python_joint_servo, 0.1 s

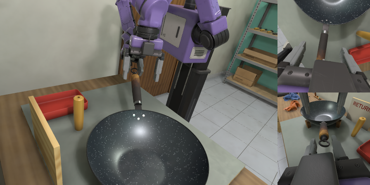R joints 112 -3 59 94 -29 17 -52, 453 269 175, 26 90 -35, 96 -21 17, 42. L joints 153 -14 -29 104 40 -64 58, 485 383 209, 4 13 -99, 96 -28 0, 94. Torso joints 663. Base. Camera 758 858 463, -44 -75 -50, -90 41 16
right.servo_j([1.957, -0.054, 1.024, 1.643, -0.508, 0.296, -0.901])
right.gripper.move(0.042)
left.servo_j([2.664, -0.248, -0.500, 1.813, 0.691, -1.109, 1.019])
left.gripper.move(0.094)
torso.move(0.663)
base.move(0.000, 0.000, 0.000)

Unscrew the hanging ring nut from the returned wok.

right.servo_j([1.873, -0.008, 1.101, 1.640, -0.255, 0.258, -0.648])
